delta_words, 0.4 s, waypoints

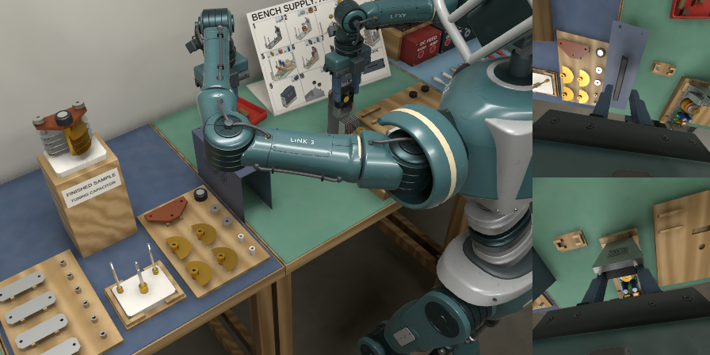R 166 835 1240, 0 100 0, 83 0 56, 49. L -124 759 1079, 0 100 0, 82 0 57, 30. Base. Camera 1001, -3 67 74, 100 4 0

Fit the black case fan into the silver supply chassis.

R down 7 tipaway 0 close 10
